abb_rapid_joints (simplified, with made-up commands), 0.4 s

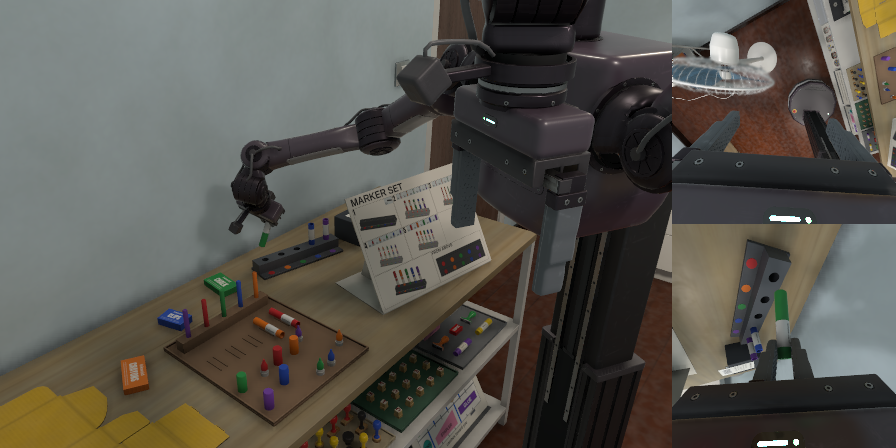R joints 19 52 -11 54 -66 -78 11, 369 -678 969, -32 -61 -72, 68 -68 27, 17. L joints -2 144 19 105 -84 55 119, 397 344 1416, 0 0 -100, 0 -100 0, 110. Torso joints 922. Base. Camera 670 700 1647, -30 -84 -44, -94 34 -1
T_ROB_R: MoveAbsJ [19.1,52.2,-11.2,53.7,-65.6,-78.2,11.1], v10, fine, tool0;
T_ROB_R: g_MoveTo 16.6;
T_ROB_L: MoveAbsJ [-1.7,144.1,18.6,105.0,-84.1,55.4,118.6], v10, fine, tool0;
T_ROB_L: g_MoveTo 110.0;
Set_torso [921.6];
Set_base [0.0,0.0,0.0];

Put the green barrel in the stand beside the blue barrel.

T_ROB_R: MoveAbsJ [11.1,61.2,-27.4,55.5,-56.8,-67.3,-5.1], v300, fine, tool0;
T_ROB_R: g_MoveTo 0.0;
T_ROB_L: MoveAbsJ [-2.0,144.2,18.5,104.8,-83.9,55.4,118.5], v10, fine, tool0;
Set_base [0.1,-0.1,0.0];
